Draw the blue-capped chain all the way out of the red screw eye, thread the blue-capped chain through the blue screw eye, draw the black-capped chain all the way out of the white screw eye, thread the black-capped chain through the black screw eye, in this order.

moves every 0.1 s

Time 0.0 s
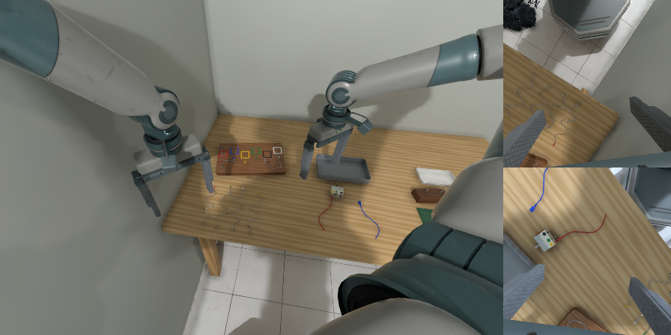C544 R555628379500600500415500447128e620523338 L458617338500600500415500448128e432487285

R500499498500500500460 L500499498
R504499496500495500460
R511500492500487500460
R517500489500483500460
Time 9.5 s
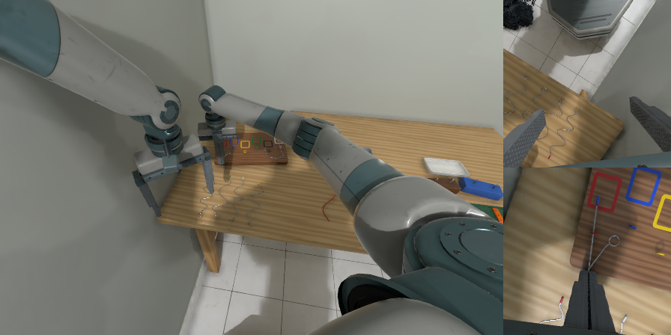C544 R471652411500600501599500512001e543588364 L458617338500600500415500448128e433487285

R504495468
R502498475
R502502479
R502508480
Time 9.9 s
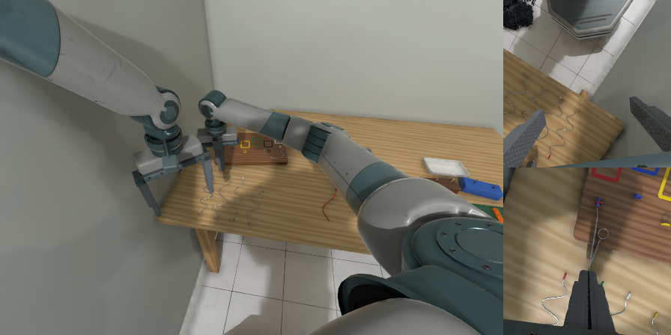C544 R472652401500600501599500512001e549591364 L458617338500600500415500448128e433487285

R502513482
R502516486
R501512491
Re499501500
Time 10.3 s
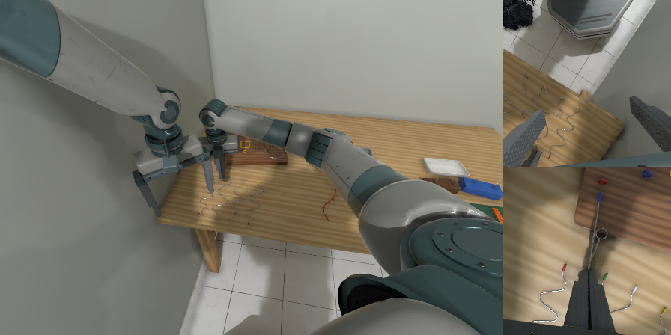C544 R473657397500600500599500512001e551594362 L458617338500600500415500448128e433487285

hold
hold
hold
hold
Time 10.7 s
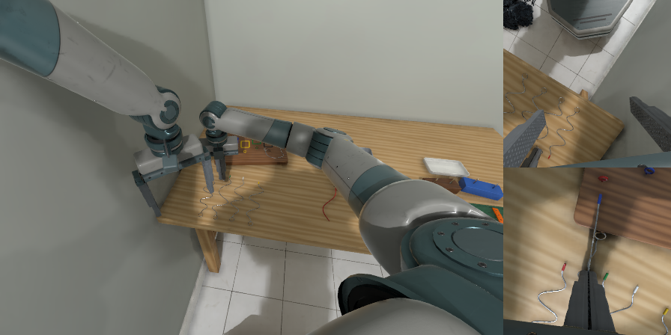C544 R473657396500600500599500512001e551594363 L458617338500600500415500448128e433487285

R500499498500500500515
hold
hold
hold
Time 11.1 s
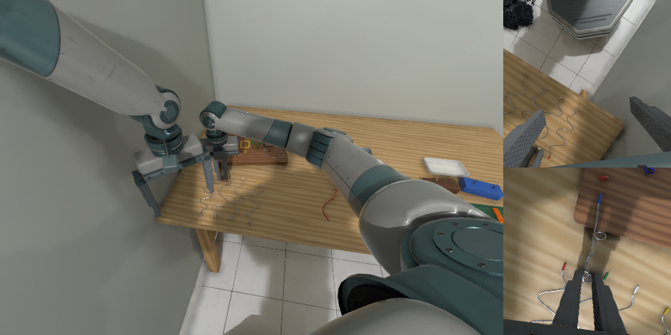C544 R473658396500600500599500512016e551594362 L458617338500600500415500448128e433487285

R499494500
R499486501
R499479506
R498478513
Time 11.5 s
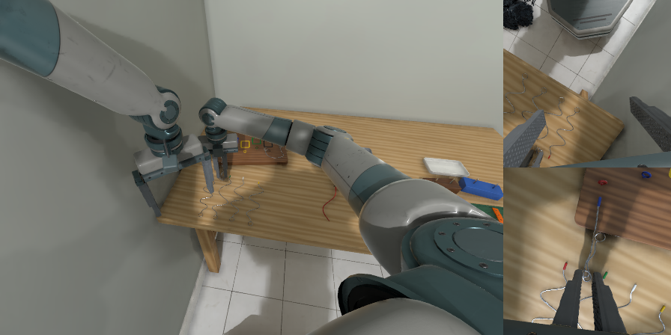C544 R473654397500600500599500512016e551592363 L458617338500600500415500448128e433487285

R497482523
R495489533
R495494539
R495496539
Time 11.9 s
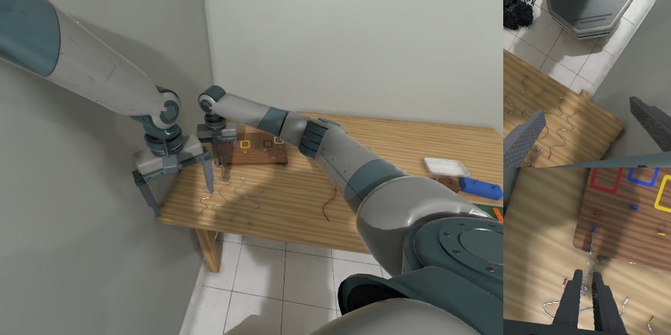C544 R471650407500600499599500512016e545587365 L458617338500600500415500448128e433487285

R496497534
R496498527
R497498519
R498498510
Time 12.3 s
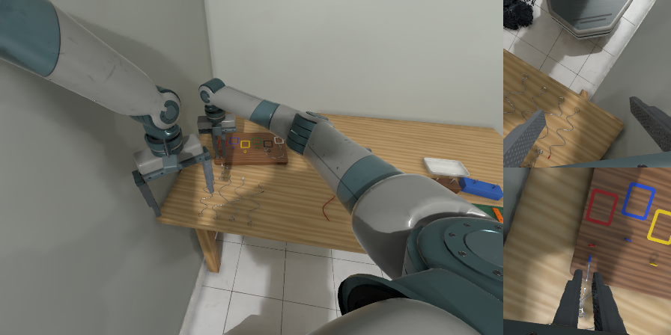C544 R470650418500600499599500512016e537584365 L458617338500600500415500448128e433487284

R499498504
R500498501
R500499500501499500500
hold
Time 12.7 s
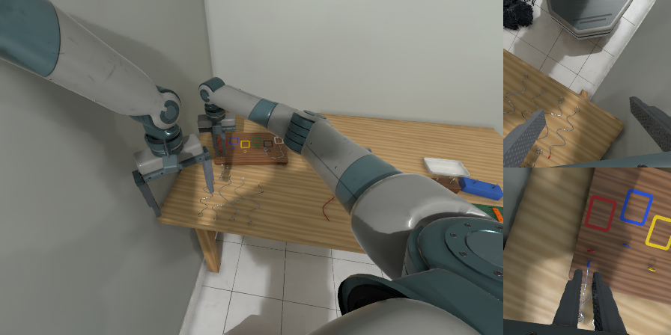C544 R470649420500600500599500512016e536583365 L458617338500600500415500448128e433487284

hold
hold
R499504498500502500500
R499509499500504500500
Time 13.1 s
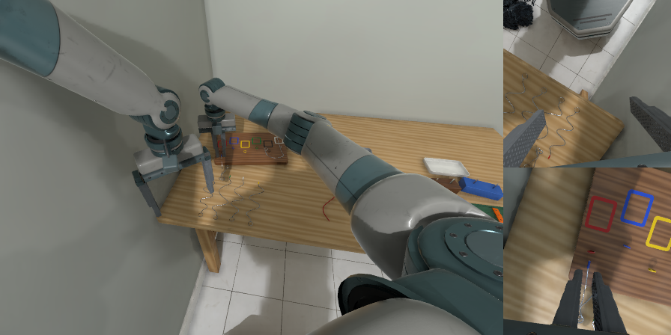C544 R470650420500600500599500512016e536583365 L458617338500600500415500448128e433487285

R499511499500506500500
R499510499500506500500
R500506499
R500503499
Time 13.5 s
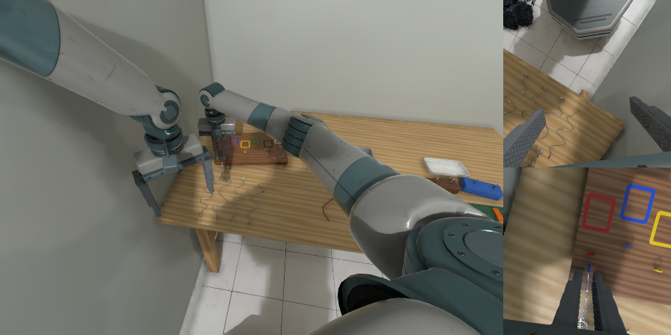C544 R470654420500600500600500506016e535585364 L458617338500600500415500448128e433487284

hold
hold
R500499498
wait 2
R500499499500500500484
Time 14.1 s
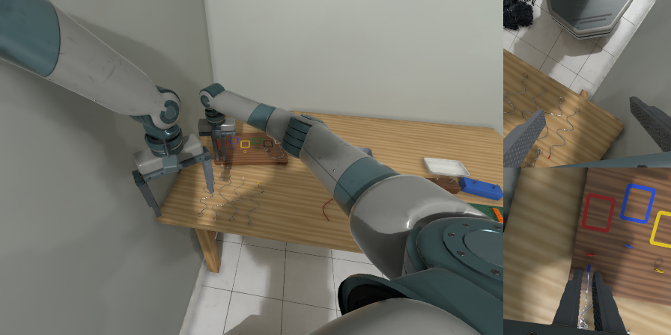C544 R470654420500600500600500506013e535585364 L458617338500600500415500448128e433487284

hold
hold
hold
R500497498
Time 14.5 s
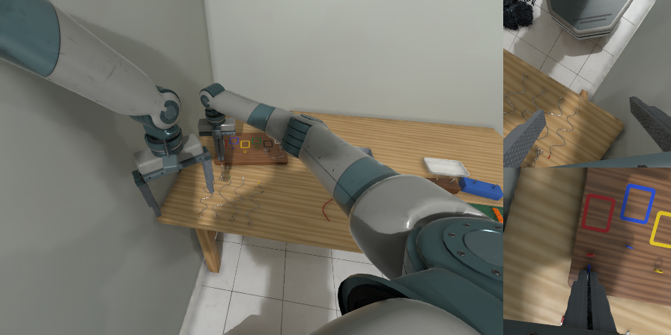C544 R470654420500600500600500506002e534585364 L458617338500600500415500448128e433487285

R501489499501502500500
R504481500501505500500
R513480504500508500500
R522486509500509500500
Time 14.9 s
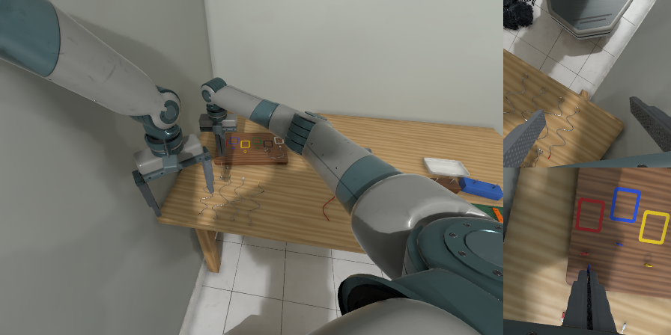C544 R472649421500600500600500500002e537584365 L458617338500600500415500448128e433487285

R525496512500510500500
R523503514500511500500
R515509512500511499500
R508510511500510499500
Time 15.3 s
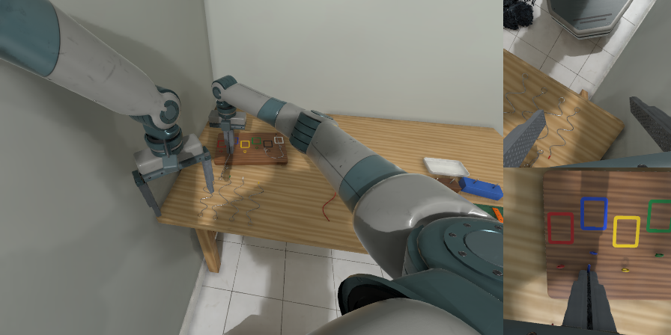C544 R479651426500600500599500487002e540583366 L458617338500600500415500448128e433487284

R502507507501507499500
R501503504
hold
hold
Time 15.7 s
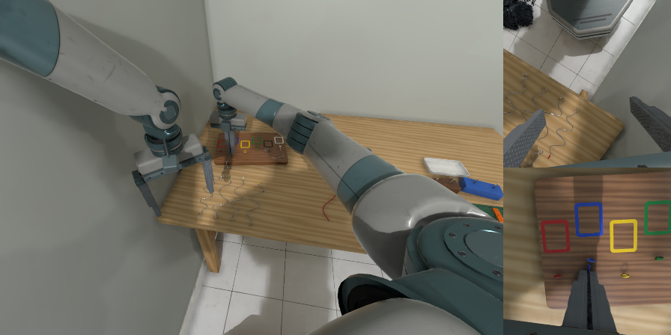C544 R480653428501600500598499482002e538584365 L458617338500600500415500448128e433487284

hold
hold
hold
R501498501500499501500
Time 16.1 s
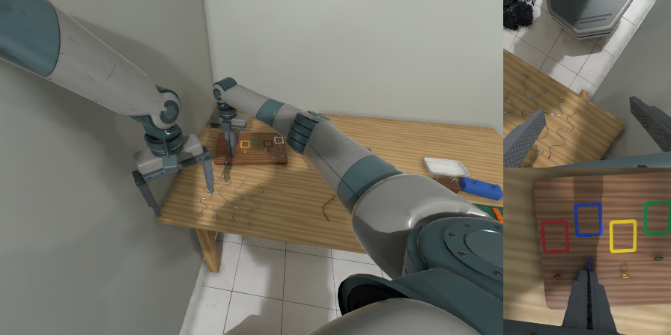C544 R480653428501600500598499482002e538584365 L458617338500600500415500448128e433487284

R502498504500498501500
R502498506
R501498505500499500500
R501498505
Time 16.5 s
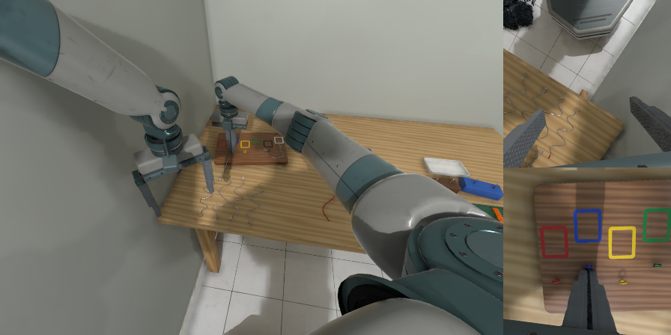C544 R480653431500600500599500484002e537583365 L458617338500600500415500448128e433487284

R501499504
hold
hold
hold
hold
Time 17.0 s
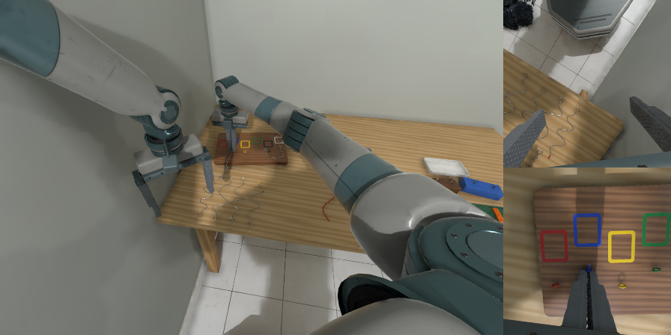C544 R481653432500600500599500484003e535582366 L458617338500600500415500448128e433487284

R500498498500500500519
hold
hold
hold
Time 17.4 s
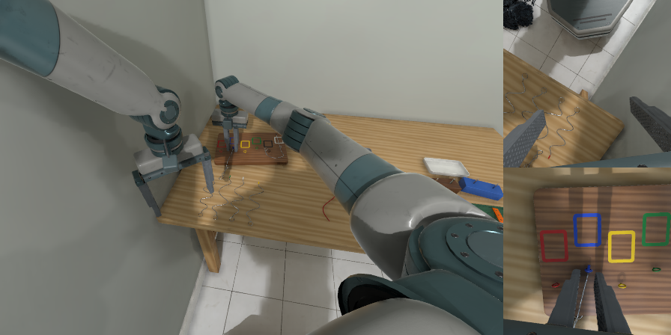C544 R481653432500600500599500484022e535582366 L458617338500600500415500448128e433487284

R501499503
R502499511502500500500
R503499517503500501500
R503500517503500501500
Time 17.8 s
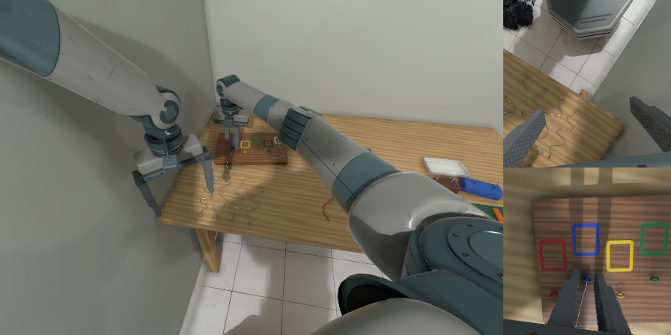C544 R481653436499600502599501484022e532580365 L458617338500600500415500448128e433487284

R502500513
hold
hold
R500498498501500500500
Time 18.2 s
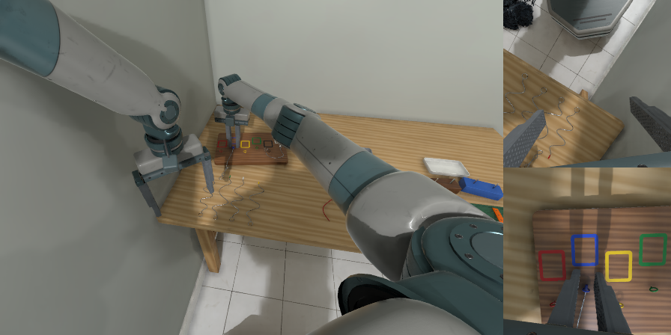C544 R482654439499600502599501484022e528579365 L458617338500600500415500448128e433487284

hold
hold
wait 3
R501498497
hold
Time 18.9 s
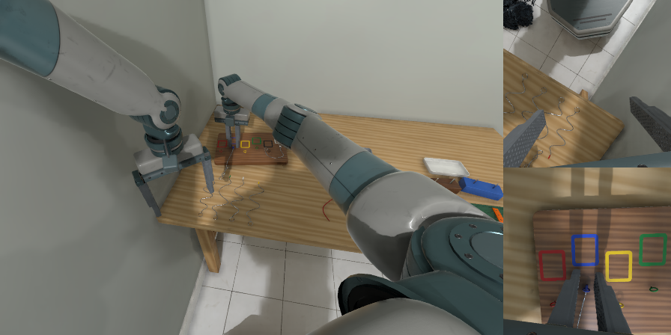C544 R482654439499600503599502484022e529579365 L458617338500600500415500448128e433487284

hold
hold
R500498497500500500478
hold
